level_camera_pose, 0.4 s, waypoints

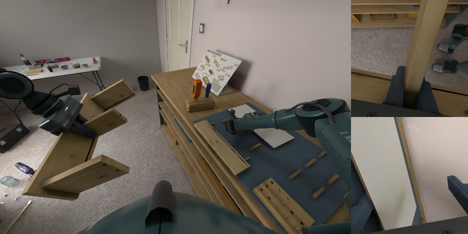R 459 476 483, 89 25 38, 23 -97 10, 110. L -291 321 280, 43 90 11, 18 3 -98, 14. Base. Head -5 42. Camera 551, 0 67 74, 100 0 0
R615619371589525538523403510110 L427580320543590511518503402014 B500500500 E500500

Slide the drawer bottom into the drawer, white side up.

R615619371589525538523403510065 L427580320543590511518503402000 E499500
